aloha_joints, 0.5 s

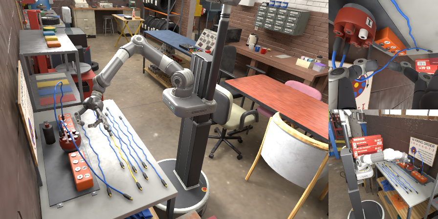R joints 61 64 72 111 139 -22 61, 691 87 172, 47 59 -66, -82 57 -7, 21, tips 0 -23 158, 30 125 156, 0 21 160, -30 125 156. Torso joints 845. Base. Camera 765 1181 904, -39 -77 -50, -91 41 7
[1.058, 1.126, 1.253, 1.934, 2.420, -0.375, 1.057, 0.14, 0.000, -0.023, 0.158, 0.030, 0.125, 0.156, 0.000, 0.021, 0.160, -0.030, 0.125, 0.156, 0.845, 0.000, 0.000, 0.000]

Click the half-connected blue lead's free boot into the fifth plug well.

[0.742, 1.070, 1.258, 1.845, 2.538, -0.729, 1.108, 0.14, 0.000, -0.023, 0.158, 0.030, 0.125, 0.157, 0.000, 0.021, 0.159, -0.030, 0.125, 0.156, 0.845, 0.000, 0.000, 0.000]
